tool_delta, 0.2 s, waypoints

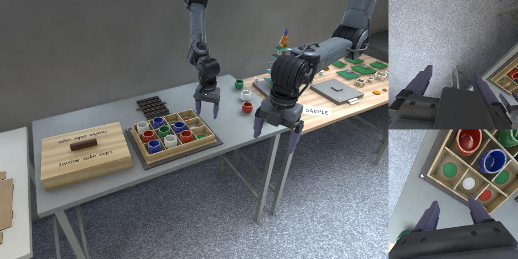R 52 676 997, 0 100 0, -95 -1 32, 66. L 223 502 607, 0 100 0, -78 0 62, 94. Base. Camera 770, 0 61 79, 100 0 0

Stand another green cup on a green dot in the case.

R469453500500500500500 L500500500 B500500500
